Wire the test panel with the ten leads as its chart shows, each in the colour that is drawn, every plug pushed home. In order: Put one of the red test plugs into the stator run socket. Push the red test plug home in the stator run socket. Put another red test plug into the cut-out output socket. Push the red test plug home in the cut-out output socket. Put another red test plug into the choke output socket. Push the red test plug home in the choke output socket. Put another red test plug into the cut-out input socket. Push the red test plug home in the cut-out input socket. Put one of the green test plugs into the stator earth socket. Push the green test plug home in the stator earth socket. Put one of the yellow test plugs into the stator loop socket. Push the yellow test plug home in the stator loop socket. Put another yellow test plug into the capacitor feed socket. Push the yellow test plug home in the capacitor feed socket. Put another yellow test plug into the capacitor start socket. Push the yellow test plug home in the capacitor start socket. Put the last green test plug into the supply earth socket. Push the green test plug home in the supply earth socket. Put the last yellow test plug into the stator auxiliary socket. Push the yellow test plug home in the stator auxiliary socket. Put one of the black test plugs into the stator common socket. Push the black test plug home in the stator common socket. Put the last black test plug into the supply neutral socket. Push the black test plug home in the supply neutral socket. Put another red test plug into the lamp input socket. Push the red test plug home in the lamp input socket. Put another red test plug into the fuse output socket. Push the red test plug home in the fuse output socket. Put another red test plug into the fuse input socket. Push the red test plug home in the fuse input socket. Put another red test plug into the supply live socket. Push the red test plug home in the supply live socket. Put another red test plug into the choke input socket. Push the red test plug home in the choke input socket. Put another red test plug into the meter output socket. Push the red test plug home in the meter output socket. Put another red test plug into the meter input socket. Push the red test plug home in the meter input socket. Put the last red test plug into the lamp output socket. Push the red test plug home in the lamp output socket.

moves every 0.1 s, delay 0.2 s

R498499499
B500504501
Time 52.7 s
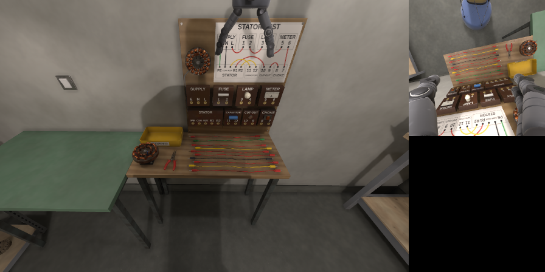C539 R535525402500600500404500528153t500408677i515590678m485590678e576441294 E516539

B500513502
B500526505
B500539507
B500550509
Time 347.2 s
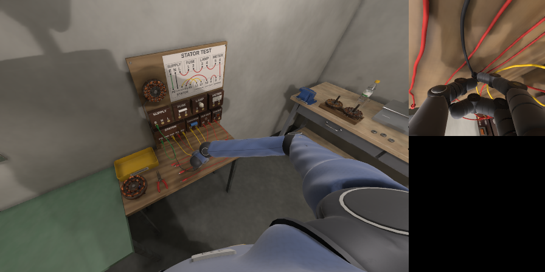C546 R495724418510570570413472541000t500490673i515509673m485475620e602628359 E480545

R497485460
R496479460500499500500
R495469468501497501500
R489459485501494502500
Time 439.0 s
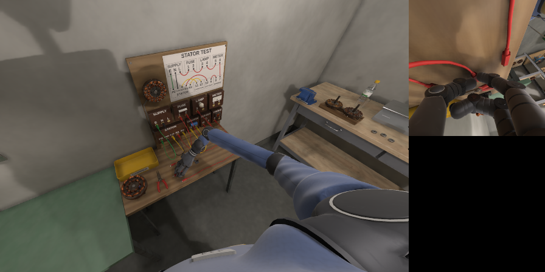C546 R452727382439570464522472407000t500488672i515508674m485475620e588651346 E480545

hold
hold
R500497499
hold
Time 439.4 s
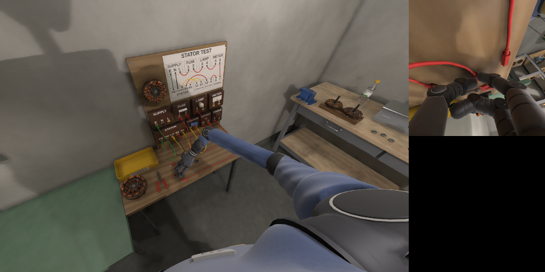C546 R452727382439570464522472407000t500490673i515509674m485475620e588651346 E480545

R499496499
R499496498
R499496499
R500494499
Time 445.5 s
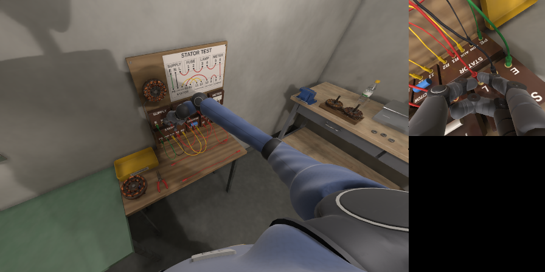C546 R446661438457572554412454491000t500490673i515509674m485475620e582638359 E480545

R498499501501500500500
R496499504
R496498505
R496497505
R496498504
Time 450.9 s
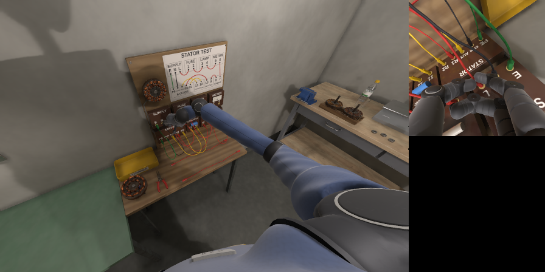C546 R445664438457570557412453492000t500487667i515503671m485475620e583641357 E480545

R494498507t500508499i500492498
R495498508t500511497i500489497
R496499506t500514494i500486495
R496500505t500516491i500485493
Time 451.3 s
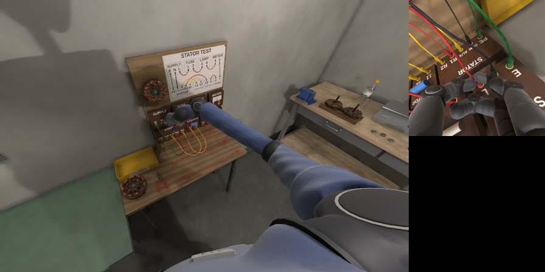C546 R443664440457570557412453492000t500487668i515503672m485475620e581640358 E480545

R496501505t500517491i500484491
R496501505
R496500505t500503500i500496497
R496499505t500505498i500494496
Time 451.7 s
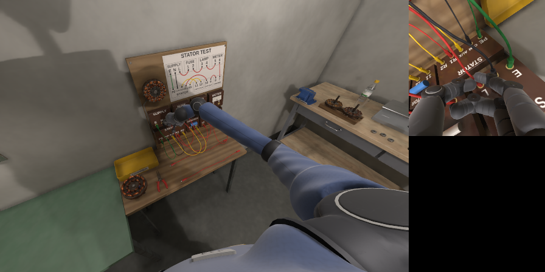C546 R443664441458570557412453492000t500488667i515503672m485475620e581640359 E480545

R497499503t500508496i500491495
R498499501t500512494i500488494
R499499500t500514492i500486493
R499499499t500516492
hold
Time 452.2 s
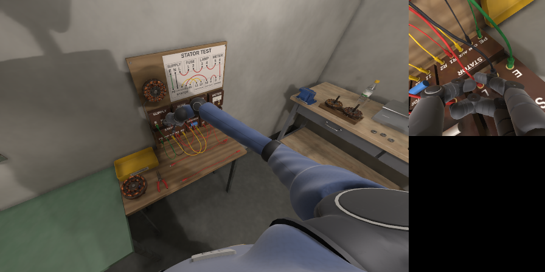C546 R443664440458570557412453492000t500487666i515503671m485475620e581640358 E480545

R499498500
hold
hold
hold
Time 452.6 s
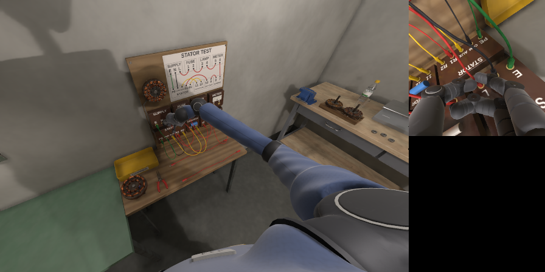C546 R444664440457570557412453492000t500489666i515504672m485475620e582641358 E480545

Rt500485501i500505504
Rt500484503i500507505
Rt500486501
Rt500484502i500507505
Rt500491501
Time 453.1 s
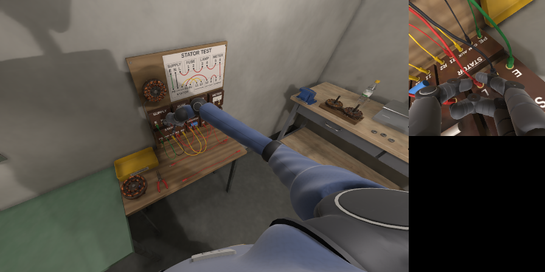C546 R444664440457570558412453492000t500475668i515509676m485475620e582640357 E480545

Rt500496501i500501502
Rt500501501i500497499
Ri500496498
Rt500501500
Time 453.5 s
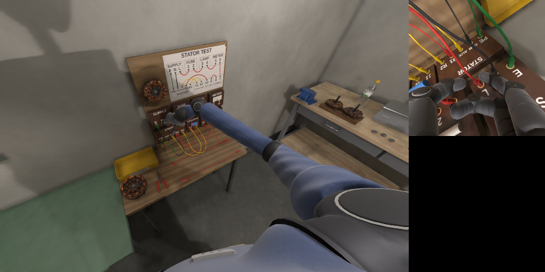C546 R444664440457570558412453492004t500467669i515512679m485475620e582640357 E480545

Rt500501500i500496497
Ri500494497
Ri500493496
R500497497i500493497
R504490493i500494498
R509484487500501500500i500497501
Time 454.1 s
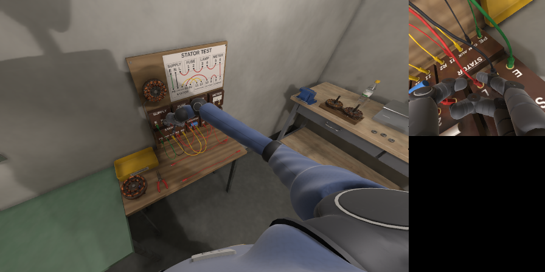C546 R444664440457570558412453492000t500468670i515507675m485475620e582640357 E480545

R515483475502505499500i500502503
R520486464504509499500i500505503
R524491456505512498500i500504501
R527495455506514498500
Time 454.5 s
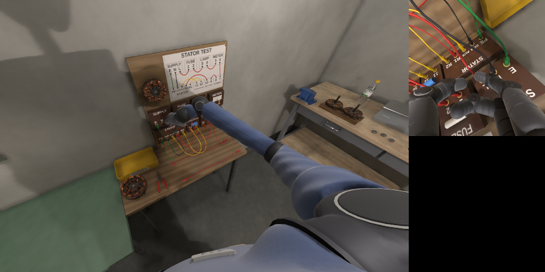C546 R449659432460569561412453495000t500469670i515505676m485475620e584641356 E480545

R527500466506514498500
R526504478506514497500i500501500e484533471
R527508487506515497500e484537463
R531513493506517496500e506521474
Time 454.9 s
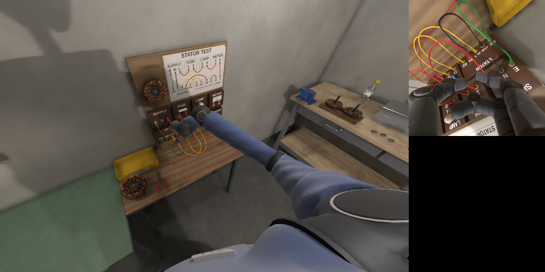C546 R461657418473564572411455507000t500469670i515508677m485475620e586649349 E480545

R538518498506519496500e524500491
R541519502507519496500e527487504
R541520506507519496500e520490505
R542521508505519495500
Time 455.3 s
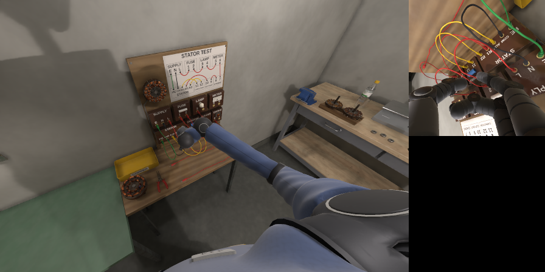C546 R476664416495558581413458525001t500469670i515508677m485475620e587659338 E480545

R543523507504519495500
R545523507503519496500
R546522508502519496500
R546523508501519497500e507507487
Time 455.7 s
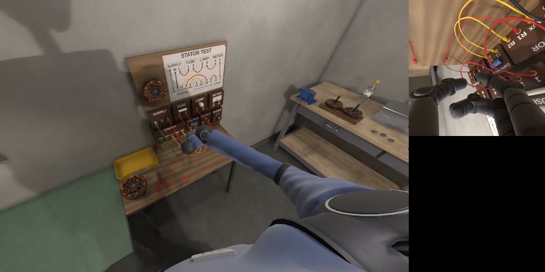C546 R497674420523551583421461547001t500469670i515508677m485475620e595657336 E480545

R546523508500518497500e506507487
R546523508498517498500e507507486
R546523509497517500500e508507486
R547523509497517501500e507507486
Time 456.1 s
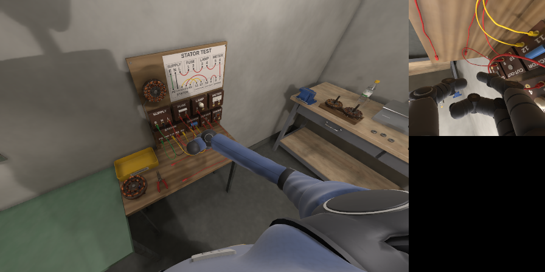C546 R515683424543550575432463564001t500469670i515508677m485475620e598660331 E480545

R547522509497516501500e507506487
R547522509496515502500
R547522509495515504500
R547522509495515506500
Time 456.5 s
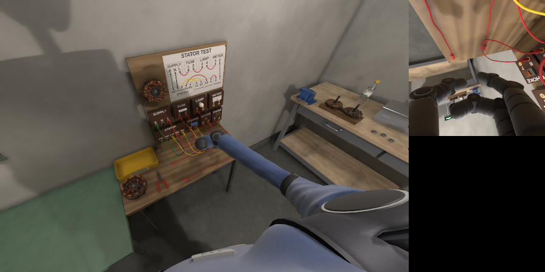C546 R536693428558554560450466580001t500469670i515508677m485475620e600663325 E480545

R546522509496514507500
R543525508496513506500
R536528507496512506500e497505493
R524530505497510505500e495504497
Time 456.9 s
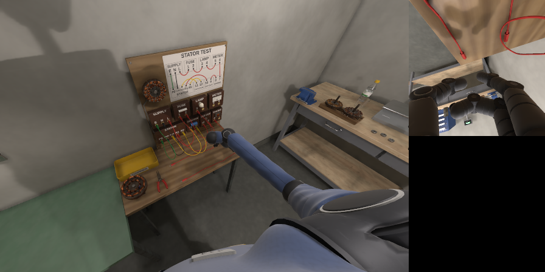C546 R556704432565564542471469591001t500469670i515508677m485475620e603666319 E480545

R513528503498507504500e497501501
R506524501499504503500e499499503
R502517499500503502500
R500508498500501501500
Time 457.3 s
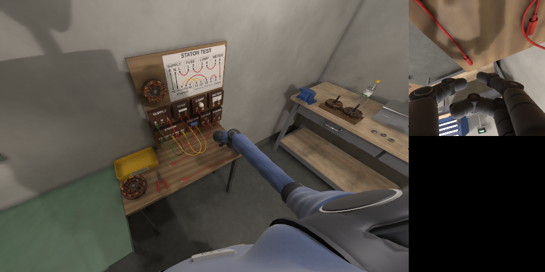C546 R566717434565570530486472595001t500469670i515508677m485475620e601668317 E480545

R499500499500500501500
R499498499
hold
hold
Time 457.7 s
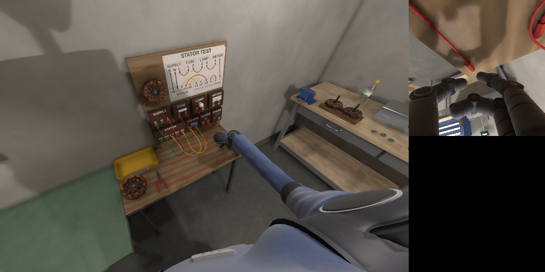C546 R566720434564571529488472595001t500469670i515508677m485475620e601668317 E480545

hold
hold
R499498500
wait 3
Rt500494500i500492494
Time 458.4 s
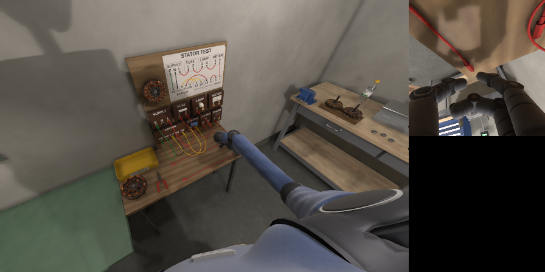C546 R566720434564571529488472595001t500469670i515508677m485475620e600668317 E480545

hold
Ri500492494
Ri500495496
Ri500497498
hold
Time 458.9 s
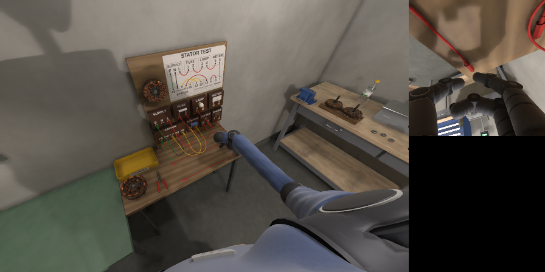C546 R566720434564571529488472595002t500463670i515500671m485475620e600668317 E480545

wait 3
R499507499
R499515499500501499500
R500516499
R499511499
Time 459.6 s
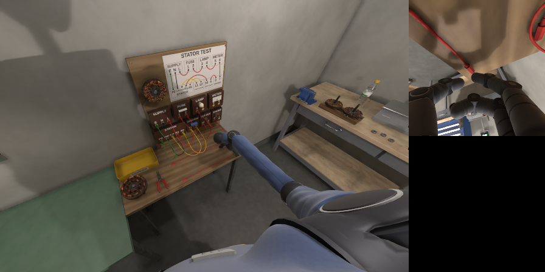C546 R566724434565570529488472595001t500463670i515498669m485475620e601667319 E480545

R499505499
R500500499
R500499499t500502499
hold
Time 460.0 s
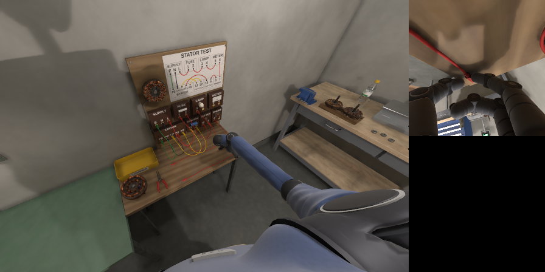C546 R566727434565570528489472595001t500463670i515498669m485475620e601666320 E480545

Rt500502499
Rt500504500
Rt500517501i500501500
hold
Rt500516500
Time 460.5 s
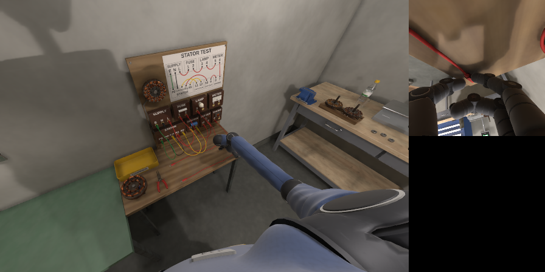C546 R566727434565570528489472595000t500470669i515498669m485475620e601666320 E480545

Rt500519496
Rt500522492i500497498
Rt500523491i500491496
Rt500523489i500485493
